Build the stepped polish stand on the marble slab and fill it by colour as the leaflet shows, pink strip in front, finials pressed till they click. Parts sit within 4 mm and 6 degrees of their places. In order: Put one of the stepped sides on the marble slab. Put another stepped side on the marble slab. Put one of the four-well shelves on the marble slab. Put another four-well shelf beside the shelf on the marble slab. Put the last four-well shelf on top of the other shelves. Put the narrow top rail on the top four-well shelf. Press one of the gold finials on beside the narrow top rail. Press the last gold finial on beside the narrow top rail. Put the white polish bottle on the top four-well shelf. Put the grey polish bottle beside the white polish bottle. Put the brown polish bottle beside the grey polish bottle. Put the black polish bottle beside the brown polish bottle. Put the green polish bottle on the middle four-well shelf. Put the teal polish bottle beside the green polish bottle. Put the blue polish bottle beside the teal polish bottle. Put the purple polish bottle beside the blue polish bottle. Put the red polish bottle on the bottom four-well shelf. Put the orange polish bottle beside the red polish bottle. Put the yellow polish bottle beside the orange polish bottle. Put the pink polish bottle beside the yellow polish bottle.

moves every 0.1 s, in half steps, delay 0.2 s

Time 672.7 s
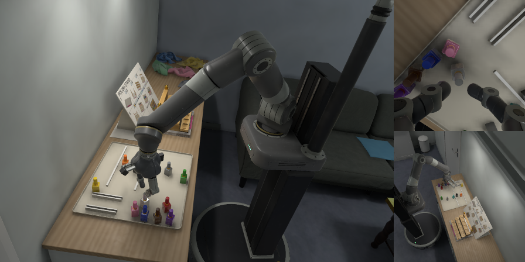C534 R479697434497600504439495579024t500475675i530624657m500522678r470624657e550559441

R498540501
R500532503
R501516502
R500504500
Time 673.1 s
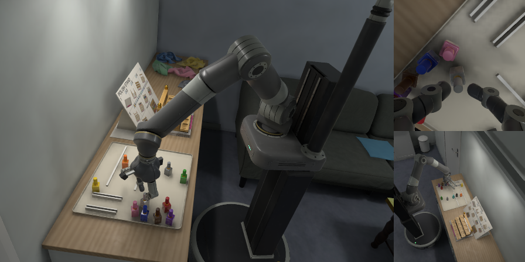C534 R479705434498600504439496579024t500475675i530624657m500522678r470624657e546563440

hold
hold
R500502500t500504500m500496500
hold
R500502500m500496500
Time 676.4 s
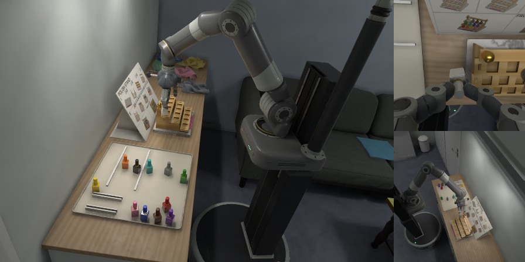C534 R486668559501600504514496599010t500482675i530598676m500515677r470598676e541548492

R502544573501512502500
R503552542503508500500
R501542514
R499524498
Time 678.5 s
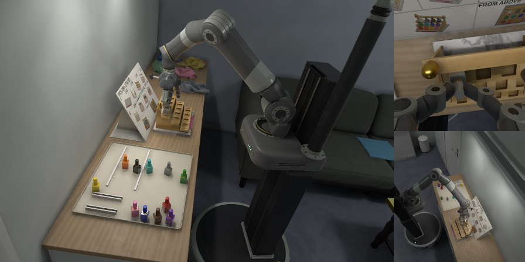C534 R486682576504600504524495597012t500481675i530598676m500516678r470598676e529560503

R501468494
R505458468500494500500
R509462438500486500500t500498500i500513492m500503500r500513492e533462455
R511486409500480500500i500520487m500503501r500515491
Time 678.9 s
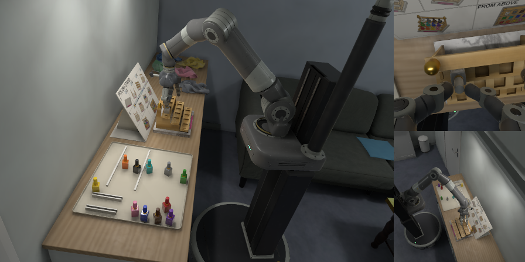C534 R487676573504600504522495597018t500478675i530598676m500519677r470598676e533556500

R513512392500478500500t500498500i500520487m500503501r500516490
R515522388500476500500i500515489r500514490
R515522388500474500500t500499501i500509493r500511491
R515522388500472500500i500506495r500509492
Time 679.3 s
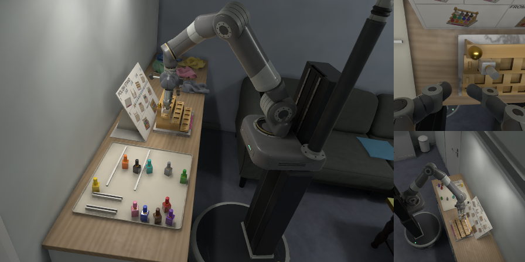C534 R489675554502600505508495600022t500476675i530617664m500521678r470613666e541548488

R513524386498472501500
R513524386497472500500
R515522388499470498500i500501499
R516522387500470500500
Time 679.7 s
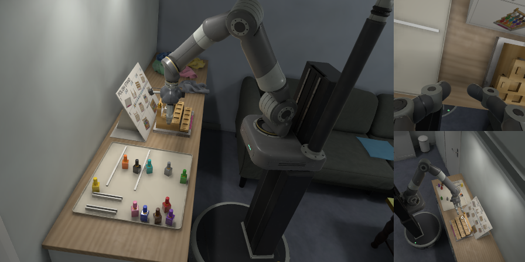C534 R493681525500600505484495599023t500475676i530624658m500522678r470624657e549543480

R516522387498474501500
R515524388498476501500
R513524389498476501500
R512532403498478501500
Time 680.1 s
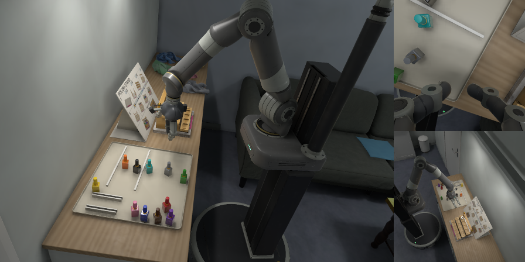C534 R496686503499600505465495594023t500475676i530624657m500522678r470624657e555541472

R510540423497484500500
R506542454497490500500
R503538482
R502522496
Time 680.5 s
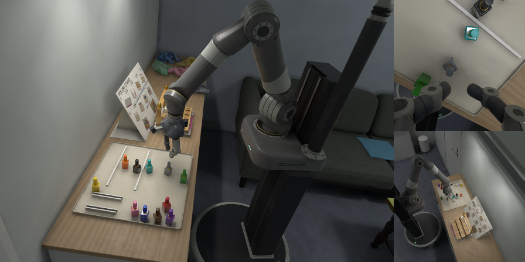C534 R498695483498600504451495587023t500475676i530625657m500522678r470624657e553544465

R500506500500500500500
hold
hold
R498518501
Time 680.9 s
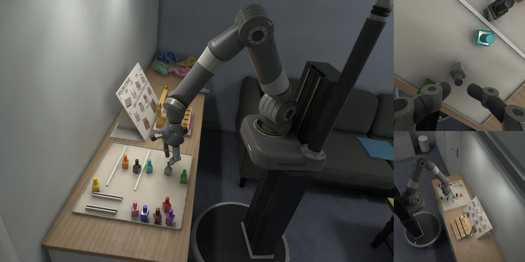C534 R498697482498600505451495587023t500475676i530625657m500522678r470624657e551545464

R498538501
R498540501
R500532500498500501500
R501518502
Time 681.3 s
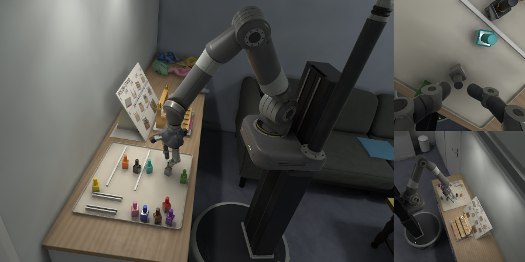C534 R498704483498600505451495587023t500475676i530625657m500522678r470624657e546549464

hold
hold
hold
Rt500506500m500496501
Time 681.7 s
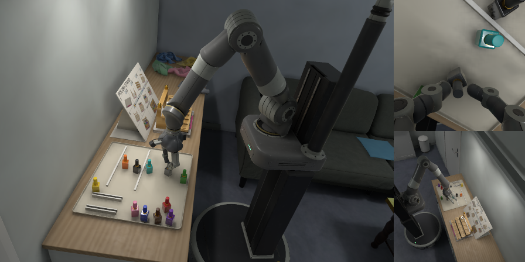C534 R498706483497600504451495587023t500475676i530625657m500522678r470624657e544550465

R500502500
Rm500495500
Rt500506500m500494500
Rt500506500m500494500
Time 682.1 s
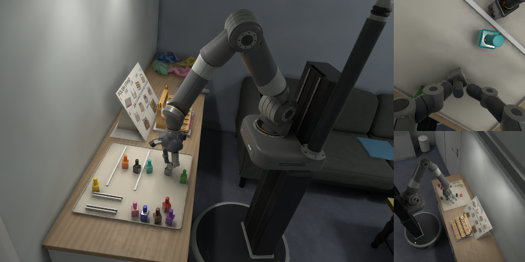C534 R498706483497600504451495587015t500480676i530625657m500518678r470624657e544550465

R500496500t500501499m500498499
R500480500t500505497i500497502m500492496r500498502
R501458502t500509496i500493506m500485493r500494505
R500428510500506500500t500512495i500493506m500482492r500493506
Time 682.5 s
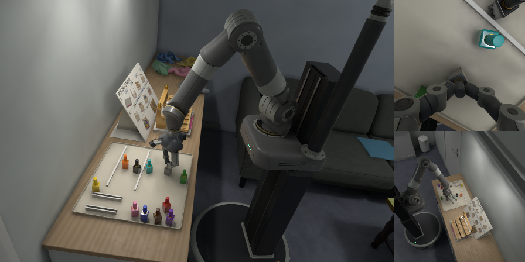C534 R498705483497600504451495587012t500482677i530624657m500517679r470624657e545549465

R498406523500512500500i500492506r500492506
R494404546500518500500i500492506r500492506
R492414573500524497500i500492506r500492506
R489436594500528497500i500492505r500492505
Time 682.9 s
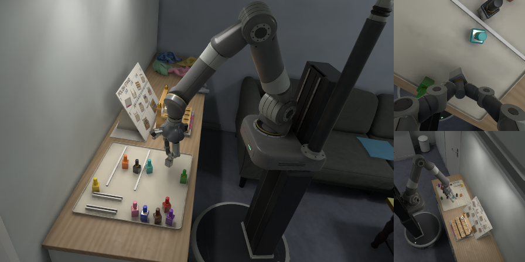C534 R498688486497600504456495590010t500483676i530616664m500516678r470616663e559540469

R487454608502532499500i500492505r500492505
R488466615502532499500i500492505r500492505e482504522
R488470618502534499500i500492505r500492505e472510520
R488474618502534499500i500492504r500492504
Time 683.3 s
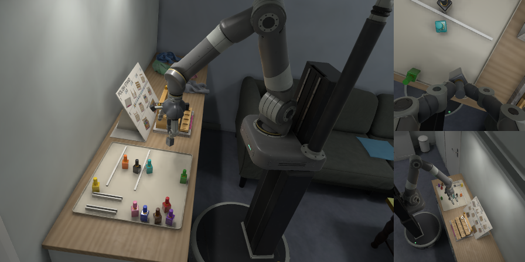C534 R495675511499600504480496598010t500483675i530605671m500516678r470606671e560538475

R488474618502534499500i500495502r500493504
R489472617501536502500
R488472615501536502500i500496501r500496502
R489472617502536499500
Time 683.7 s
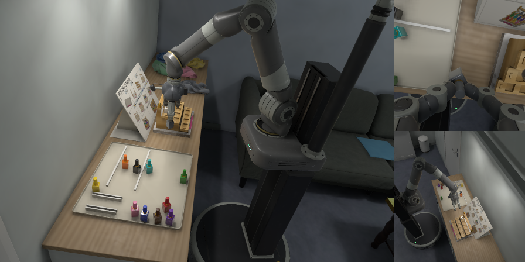C534 R493669537500600504508496600010t500483675i530598675m500516678r470598675e552541482

R488474615502534499500
R488474615501532502500
R491476616501530502500
R491494616501530502500
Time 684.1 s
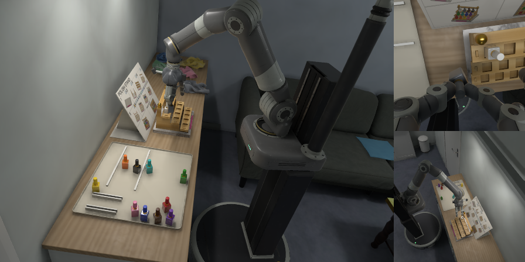C534 R490663563502600504534496594010t500483675i530594676m500516678r470595677e542547491

R488518610501528502500
R490550583501522502500
R494574553501518502500
R497568525503512500500
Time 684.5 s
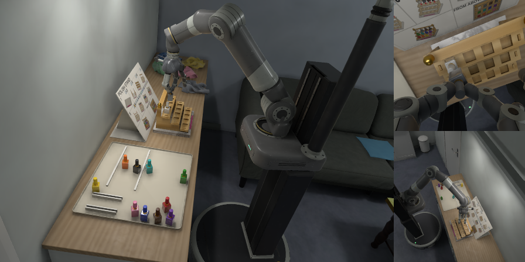C534 R488664584503600504551496586010t500483675i530594676m500516678r470595676e531558504

R499548506
R502524499
R502508499
hold
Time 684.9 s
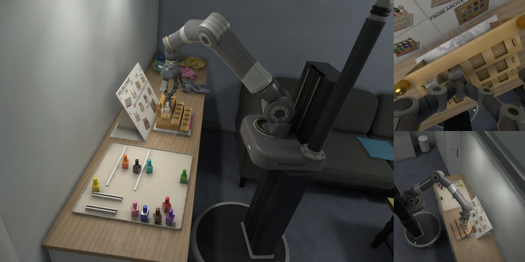C534 R488677589503600504557495582010t500483675i530594676m500516678r470595676e526564508

hold
R497504497
R496510495503500500500
R496514495
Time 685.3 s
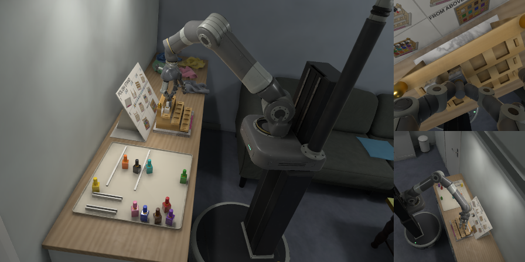C534 R488678589503600504557495582010t500483675i530594676m500516678r470595676e526564508

R499512496
R500512500
R501512502
R500508500
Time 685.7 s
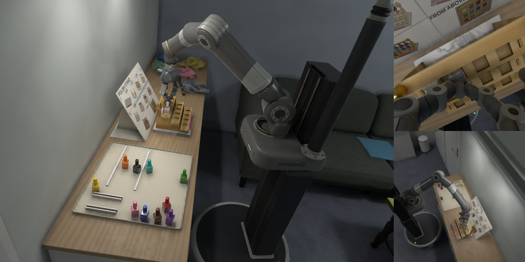C534 R487681588503600505557494582010t500483675i530594676m500516678r470595676e525566507

hold
hold
Rt500508497m500487495
R500498500t500503499m500495498
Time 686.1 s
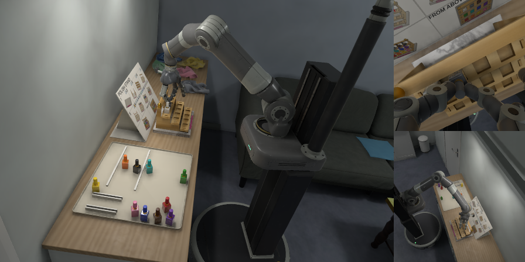C534 R487682588503600505557494582010t500483676i530594676m500516678r470595676e525566507

Rt500499500m500501500
R500494500t500498500m500502500
R502480499t500497500m500503500
R501464492t500496500m500504500
R501456463500496500500t500495500i500514493m500504500r500515492
R503462431500494500500i500517491r500519489
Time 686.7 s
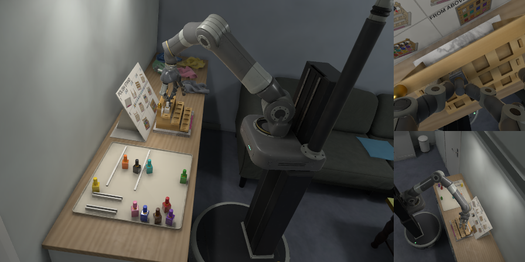C534 R487676587502600506557494582018t500479676i530594676m500520678r470595676e526564506

R505484401500494500500t500497500i500521488r500519489e525466429
R504506384499492498500i500515490r500516489e524472421
R503516379500490497500i500512491r500512491
R504516381499490498500i500509493r500508493
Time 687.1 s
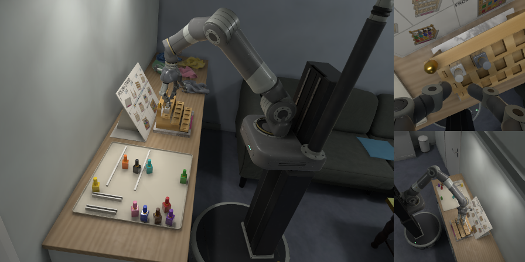C534 R488674568502600506552494585023t500476676i530615665m500522678r470616664e532555491

R506516380499490498500
R506516380499490498500i500504497
R504516378499490498500r500503497
R504516378499490498500
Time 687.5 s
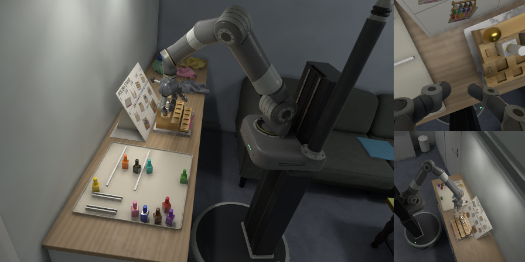C534 R489678538502600506545494589024t500476676i530625657m500522678r470622660e540550477

R504516378497488500500
R504518378497488500500r500504496
R506518380500488500500
R506516380500488500500
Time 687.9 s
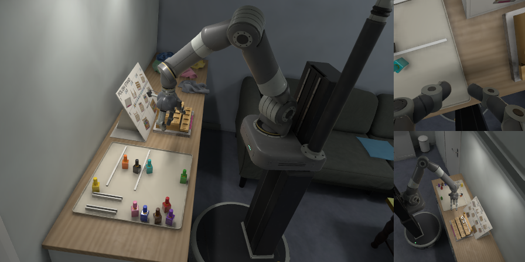C534 R490681514502600505538494592024t500476676i530625657m500522678r470622660e548548465

R506516380497488500500
R504516381497488500500r500503497
R504516381499488498500
R504516378500488500500
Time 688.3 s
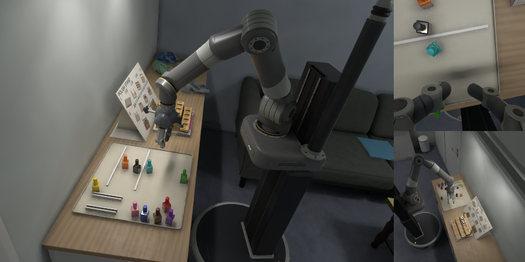C534 R491685487501600505529495596024t500476676i530625657m500522678r470622660e555548454

R504516378498488501500r500505496
R506516380497488500500
R506516380497490500500r500503497
R504516381500490500500
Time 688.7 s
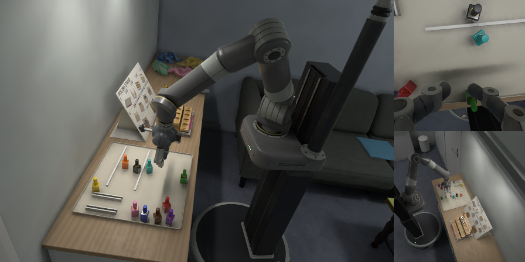C534 R492689456501600505519495598024t500476676i530625657m500522678r470625657e561551443

R506516380500490500500
R504516381497492500500
R503516389497492500500
R503516402e517532458
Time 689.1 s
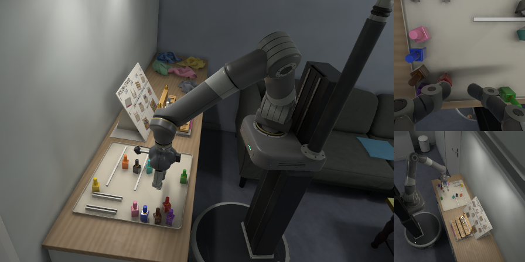C534 R493692433501600505514494599024t500476676i530625657m500522678r470625657e566557432

R504520432498496501500
R502524465
R500516490
R499504498
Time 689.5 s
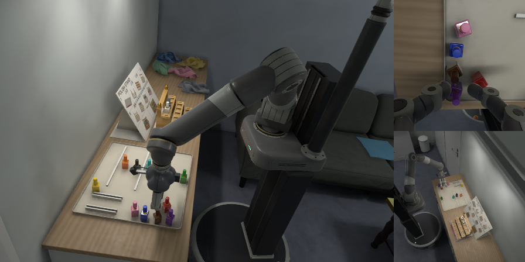C534 R494697417500600505510495599024t500476676i530625657m500522678r470625657e568563424

hold
R500500500
R498504501
R498518501
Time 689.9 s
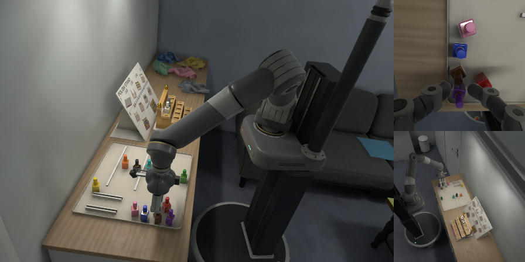C534 R494697417500600505510495599024t500476676i530625657m500522678r470625657e567564424

R498534501
R500540503
R500532503
R500518500
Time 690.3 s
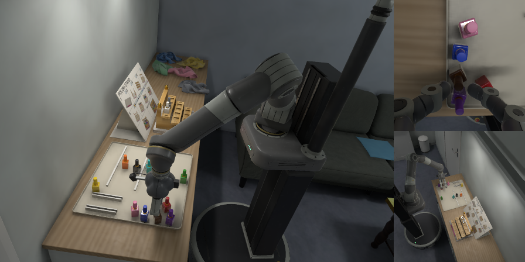C534 R493704417500600505510495599024t500476676i530625657m500522678r470625657e565567422

R500504500
hold
hold
R500502500t500504500m500496500
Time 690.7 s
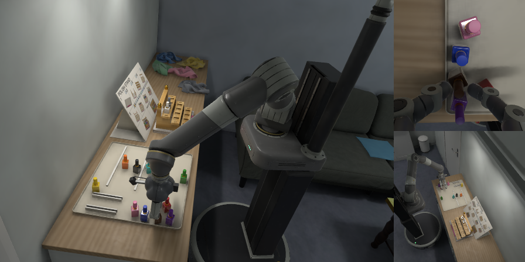C534 R493706417500600505510495599024t500476676i530625657m500522678r470625657e564568422

Rt500505500m500495500
Rt500505500m500495500
Rt500505500m500495500
Rt500505500m500495500
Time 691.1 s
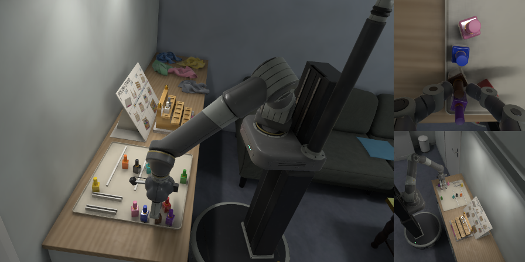C534 R493706417500600505510495599015t500480676i530625657m500518678r470625657e564569422

R500498500t500501500m500495500
R500480500t500503498i500499501m500494497r500498501
R500458503t500508496i500495504m500487494r500493506
R500428510t500512495i500491507m500483492r500493506
